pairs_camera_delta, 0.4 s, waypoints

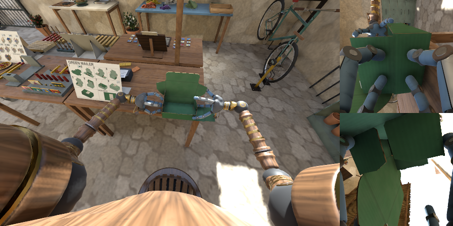R 193 -76 817, -95 -14 28, -26 -15 -95, 195, tips 0 -110 178, 114 0 177, 0 113 177, -113 0 177. L -74 -62 846, 98 18 8, -19 96 18, 65, tips 0 43 179, 42 -1 179, 0 -42 179, -42 0 179. Base. Camera 1542, 0 -56 -83

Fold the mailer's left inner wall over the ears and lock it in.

R: position x=-4 y=+4 z=+4 rotation rx=-1.2 ry=-1.4 rz=+0.0 thumb thumb_x=+0 thumb_y=-13 thumb_z=-5 index index_x=-2 index_y=-1 index_z=+1 middle middle_x=+0 middle_y=+0 middle_z=+1 ring ring_x=+0 ring_y=+0 ring_z=+0 | L: position x=+5 y=+2 z=+3 rotation rx=+0.0 ry=+2.5 rz=-1.7 grip=+1 thumb thumb_x=+0 thumb_y=-1 thumb_z=+0 index index_x=+1 index_y=+0 index_z=+0 middle middle_x=+0 middle_y=+0 middle_z=-1 ring ring_x=+0 ring_y=+0 ring_z=+0 | base forward=+0 left=+0 turn_left=+0.0
